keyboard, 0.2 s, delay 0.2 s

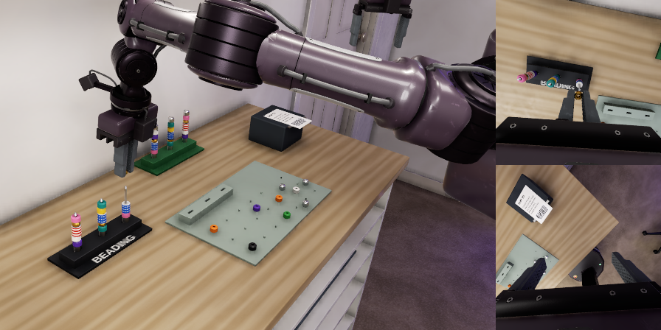R 346 300 1258, 0 100 0, 97 0 24, 110. L -179 484 847, -9 100 4, 46 0 89, 12. Base. Camera 1509, 5 47 88, 99 -11 0

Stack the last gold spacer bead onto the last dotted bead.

L> f16 w1 x12
